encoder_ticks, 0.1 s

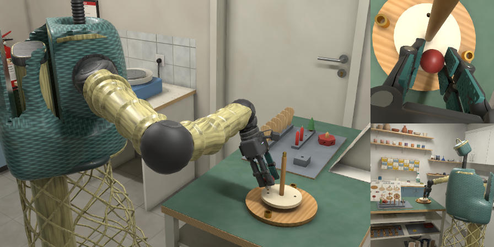R joints 113 87 54 134 56 84 -79, 537 -493 972, 27 -33 -90, -77 -64 0, 32. Torso joints 721. Base. Camera -106 -1533 1667, 31 87 -39, 94 -34 -2
3339,3041,2658,3578,2688,3009,1154,32,721,0,0,2048

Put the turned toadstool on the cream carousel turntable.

3338,3037,2658,3577,2688,3008,1158,23,721,0,0,2048
